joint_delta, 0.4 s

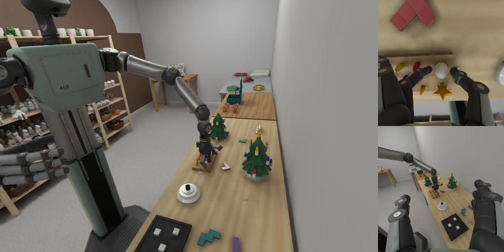R joints 21 64 -7 94 -63 50 132, 534 -281 492, 22 97 -11, 97 -23 -3, 126, tips 0 -75 145, 23 74 147, 0 74 147, -23 74 147. L joints 70 33 -113 55 -53 5 -148, 580 344 47, 0 -1 -100, 9 -100 1, 36, tips 0 28 145, 23 -101 131, 0 -26 146, -23 -101 131. Torso joints 925. Base. Camera 1010 -387 688, -53 73 -42, 83 55 -9

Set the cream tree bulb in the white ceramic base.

L500500500501500499500490t500495500i500498498m500505500r500498498 B500500500
